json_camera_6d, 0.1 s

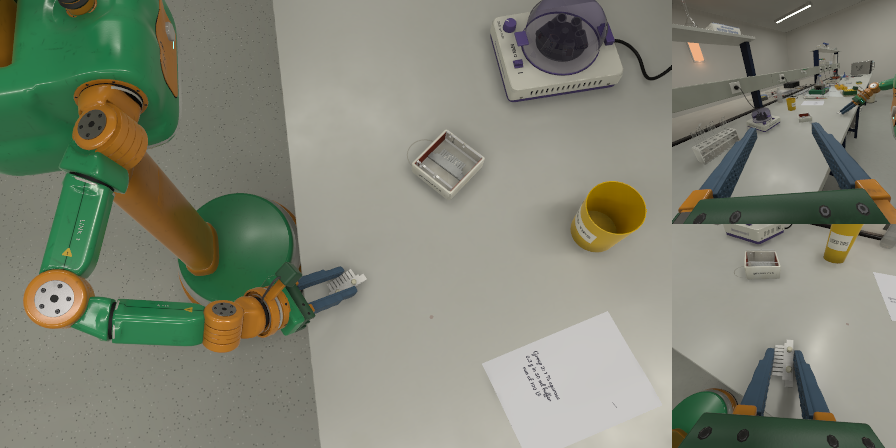R 10 93 929, 70 -18 69, 53 77 -34, 28. L -168 -633 964, 72 65 -24, -69 70 -15, 80. Camera 914, -9 -35 -93
{"right": {"position": [0.010, 0.093, 0.929], "rotation": [0.472, -0.607, -0.639, 0.535, 0.773, -0.340], "gripper": 0.028}, "left": {"position": [-0.168, -0.633, 0.964], "rotation": [-0.073, -0.277, -0.958, -0.694, 0.704, -0.150], "gripper": 0.080}}

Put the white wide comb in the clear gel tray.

{"right": {"position": [0.009, 0.088, 0.914], "rotation": [0.474, -0.608, -0.637, 0.535, 0.773, -0.340], "gripper": 0.023}, "left": {"position": [-0.168, -0.633, 0.964], "rotation": [-0.074, -0.277, -0.958, -0.694, 0.704, -0.150], "gripper": 0.080}}
